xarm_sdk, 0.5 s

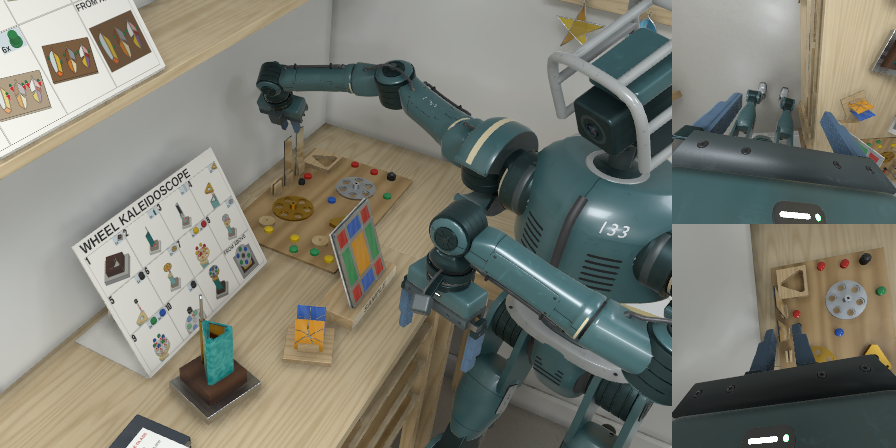R -13 -843 191, -49 -21 -85, -40 92 0, 23. L 415 -31 341, 0 0 -100, 0 -100 0, 110. Base. Camera 1119 415 1145, -58 -55 -60, -72 69 6
right.set_servo_cartesian([-12.5, -843.4, 191.3, 180.0, -31.9, -156.7])
right.set_gripper_position(181)
left.set_servo_cartesian([415.0, -30.9, 341.1, 180.0, -0.1, 0.0])
left.set_gripper_position(850)
base.move(0.0, 0.0, 0.0)

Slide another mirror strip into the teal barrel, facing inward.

right.set_servo_cartesian([-19.5, -858.1, 176.0, 180.3, -32.4, -161.6])
left.set_servo_cartesian([415.2, -31.0, 340.9, 180.0, 0.0, 0.0])
base.move(0.1, 0.3, 0.0)
